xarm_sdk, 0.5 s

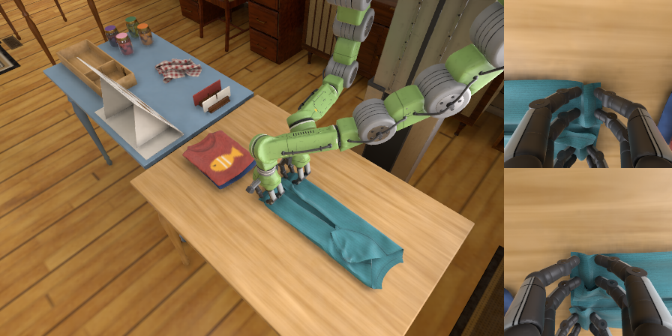R 331 -149 19, 5 0 -100, 0 100 0, 21, tips 18 -19 146, 18 18 147, -18 18 147, -18 -19 147. L 457 -160 20, -5 0 -100, 0 -100 0, 17, tips 18 16 147, 18 -17 147, -18 -19 147, -18 18 147. Base. Camera 934 279 972, -43 -46 -78, -70 71 -4
right.set_servo_cartesian([331.0, -148.8, 18.8, 179.9, 3.0, 179.9])
right.set_gripper_position(141)
right.move_thumb(18.2, -19.4, 146.3)
right.move_index(18.4, 17.5, 146.9)
right.move_middle(-18.4, 17.9, 146.6)
right.move_ring(-18.4, -18.9, 146.7)
left.set_servo_cartesian([456.8, -159.9, 19.6, -180.0, 3.0, 0.1])
left.set_gripper_position(114)
left.move_thumb(18.2, 15.6, 146.9)
left.move_index(18.4, -17.3, 147.0)
left.move_middle(-18.4, -18.9, 146.8)
left.move_ring(-18.4, 18.0, 146.8)
base.move(0.0, 0.0, 0.0)

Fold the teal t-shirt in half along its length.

right.set_servo_cartesian([330.7, -148.9, 17.8, 179.9, 2.9, 179.9])
right.set_gripper_position(25)
right.move_thumb(18.1, -11.8, 147.3)
right.move_index(18.4, 7.1, 147.2)
right.move_middle(-18.4, 8.3, 146.9)
right.move_ring(-18.4, -9.7, 146.9)
left.set_servo_cartesian([456.2, -159.5, 18.3, -179.9, 3.1, 0.1])
left.set_gripper_position(0)
left.move_thumb(18.2, 4.1, 147.0)
left.move_index(18.4, -5.9, 147.3)
left.move_middle(-18.4, -8.6, 147.0)
left.move_ring(-18.4, 8.1, 146.9)
base.move(0.1, 0.1, 0.0)
